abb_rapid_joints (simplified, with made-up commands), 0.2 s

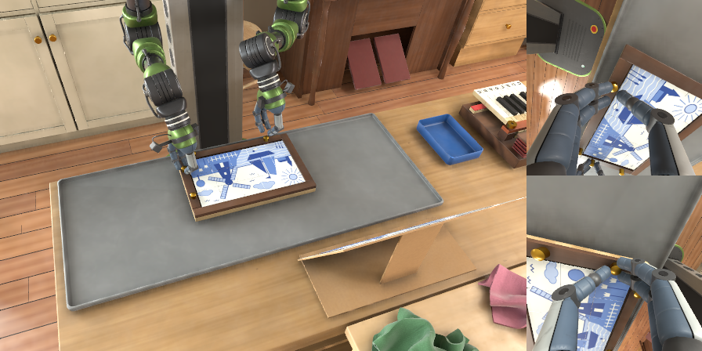R joints 1 -15 120 13 -70 159, 418 -206 813, -5 -2 -100, -94 -33 5, 8, tips 0 -13 145, 12 12 146, -12 12 146. L joints -39 -11 121 -31 -89 -127, 370 52 840, -5 -1 -100, 94 34 -5, 6, tips 0 12 145, 12 -11 146, -12 -12 147. Torso joints 616. Base. Camera 1275 -333 1704, -63 26 -73, 35 94 4
T_ROB_R: MoveAbsJ [0.8,-14.8,120.1,12.5,-70.5,159.2], v10, fine, tool0;
T_ROB_R: g_MoveTo 8.2;
T_ROB_R: Set_thumb [0.0,-13.4,144.5];
T_ROB_R: Set_index [11.5,12.3,145.9];
T_ROB_R: Set_middle [-11.5,11.5,146.3];
T_ROB_L: MoveAbsJ [-38.9,-10.8,121.3,-31.0,-89.2,-127.0], v10, fine, tool0;
T_ROB_L: g_MoveTo 6.2;
T_ROB_L: Set_thumb [0.0,12.0,145.4];
T_ROB_L: Set_index [11.5,-10.9,146.1];
T_ROB_L: Set_middle [-11.5,-11.7,146.8];
Set_torso [616.1];
Set_base [0.0,0.0,0.0];

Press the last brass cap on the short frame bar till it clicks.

T_ROB_R: MoveAbsJ [0.8,-14.4,121.1,12.5,-71.7,159.5], v30, fine, tool0;
T_ROB_R: g_MoveTo 4.9;
T_ROB_R: Set_thumb [0.0,-11.6,144.0];
T_ROB_R: Set_index [11.5,11.5,145.6];
T_ROB_R: Set_middle [-11.5,10.0,145.0];
T_ROB_L: g_MoveTo 6.4;
T_ROB_L: Set_thumb [0.0,11.8,145.5];
T_ROB_L: Set_index [11.5,-11.3,146.3];
T_ROB_L: Set_middle [-11.5,-11.2,146.0];
Set_base [-0.1,0.1,0.0];
